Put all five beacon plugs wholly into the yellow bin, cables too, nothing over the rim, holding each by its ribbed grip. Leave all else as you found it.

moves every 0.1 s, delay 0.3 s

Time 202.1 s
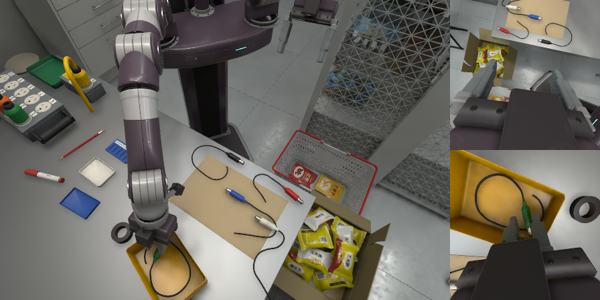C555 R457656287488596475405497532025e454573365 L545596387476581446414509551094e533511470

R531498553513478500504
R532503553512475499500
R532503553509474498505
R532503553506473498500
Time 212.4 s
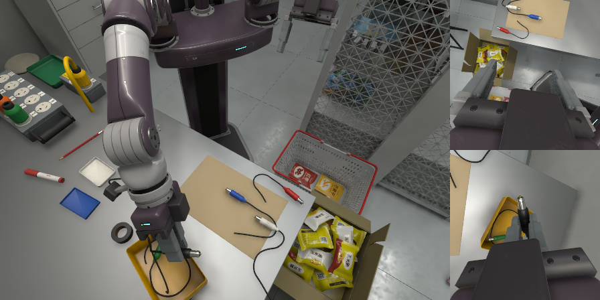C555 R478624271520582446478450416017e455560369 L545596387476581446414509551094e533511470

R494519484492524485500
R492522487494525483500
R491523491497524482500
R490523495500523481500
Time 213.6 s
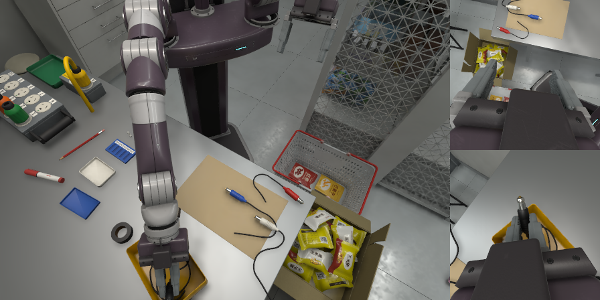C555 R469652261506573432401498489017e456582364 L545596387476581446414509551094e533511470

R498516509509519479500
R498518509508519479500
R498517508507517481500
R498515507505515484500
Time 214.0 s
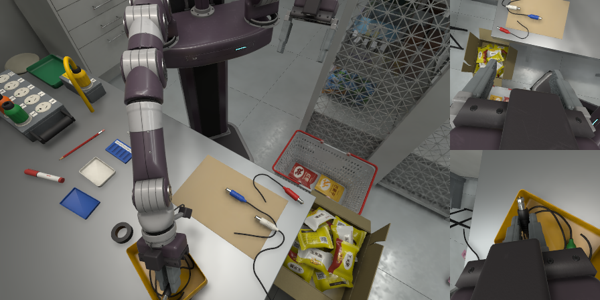C555 R468660264510580441408530525017e453589363 L545596387476581446414509551094e533511470

R499510505503511488500
R500506504502506492500
R500502503
R500500502500501499500
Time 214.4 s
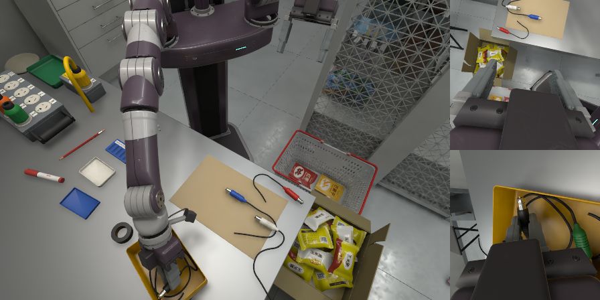C555 R467667267517582445425547546017e451593362 L545596387476581446414509551094e533511470

hold
hold
hold
hold
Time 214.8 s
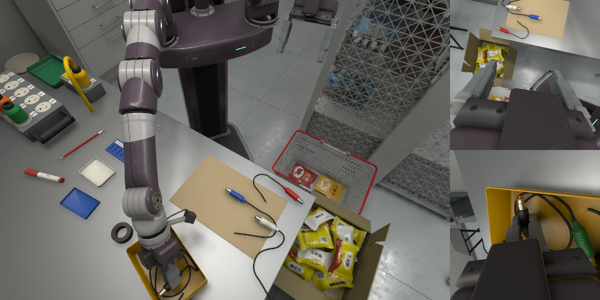C555 R467667267519581445428549549017e450593362 L545596387476581446414509551094e533511470

hold
R501498502
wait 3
R500499502500500500510
R500499502500500500508
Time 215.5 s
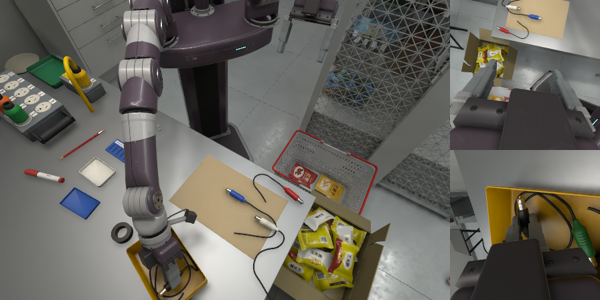C555 R468667267519582445428549549017e450593362 L545596387476581446414509551094e533511470

hold
R500498501
hold
hold
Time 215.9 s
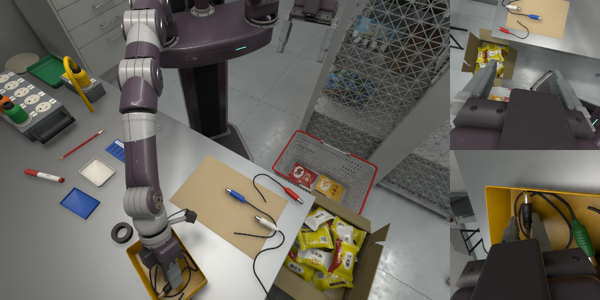C555 R468667267519582445428549549025e450593362 L545596387476581446414509551094e533511470

R498490506503499501500
R497480513508499501500
R499466522512499502500
R505460530514498503500
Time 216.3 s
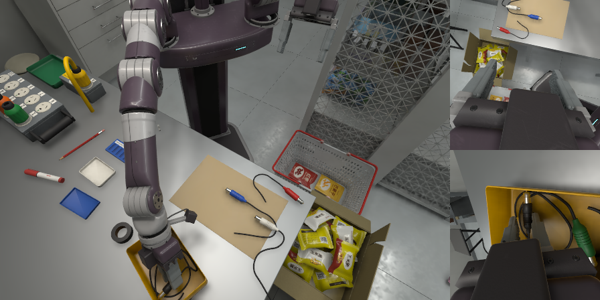C555 R468667267519582446428549549025e450593362 L545596387476581446414509551094e533511470

R519467532511488506500
R532482530506478509500
R539494527502471511500
R542499524499469511503
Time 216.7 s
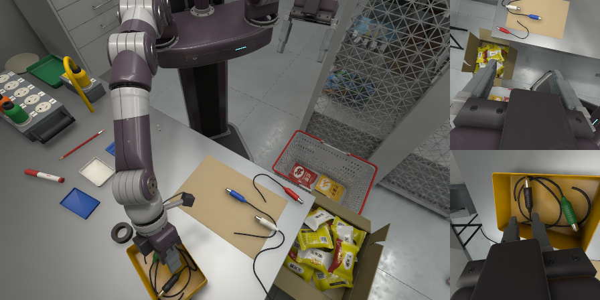C555 R470653278517591462422536550025e452575364 L545596387476581446414509551094e533511470

R542500523498468511500
R542500524498468511500
R541500523497468510500
R542500522496468510500
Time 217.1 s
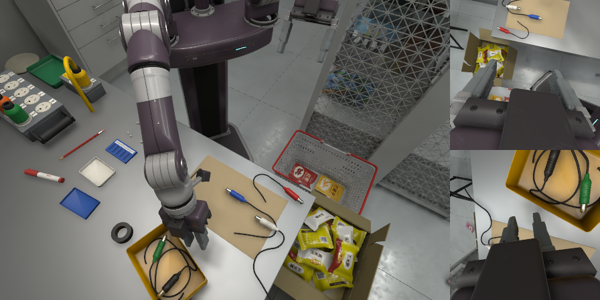C555 R487652288517593469403521511028e461569368 L545596387476581446414509551094e533511470

R541500522496468509500
R541501522496468509503
R540501521495468509500
R540501520495469509500
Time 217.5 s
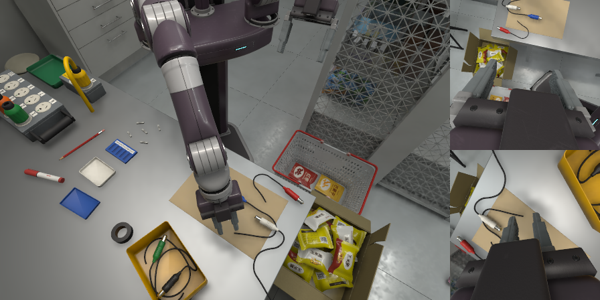C555 R505652297517594471407506463028e471567372 L545596387476581446414509551094e533511470

R537506517495471508500
R532512512495474506500
R520513505496481504500
R509511500497488503500
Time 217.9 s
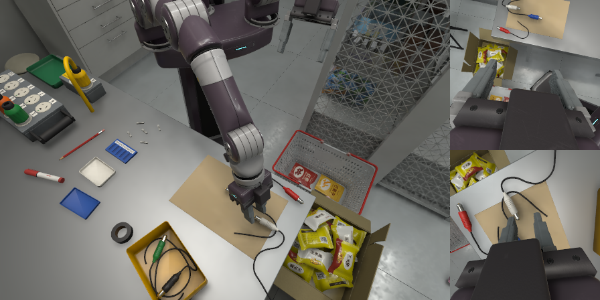C555 R522654306517595472433490426031e481569376 L546596387476581446414509551094e533511470

R502507499498494501500
hold
hold
hold
